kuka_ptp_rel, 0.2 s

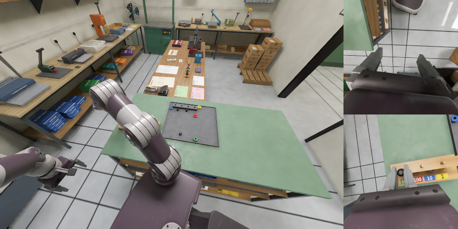R joints 14 34 22 81 -53 39 -77, 531 -424 192, 14 -55 -82, -97 -24 0, 20. L joints -25 35 -7 107 0 44 31, 435 13 212, 0 0 -100, -11 99 0, 94. Torso joints 751. Base. Head -65 50. Camera -24 -71 802, 27 -58 -77, -90 -43 0

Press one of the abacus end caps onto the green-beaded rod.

R: PTP_REL {A1 0.62, A2 0.46, A3 0.26, A4 -0.43, A5 -1.10, A6 -0.44, A7 0.51}
R: GRIP(0.0)
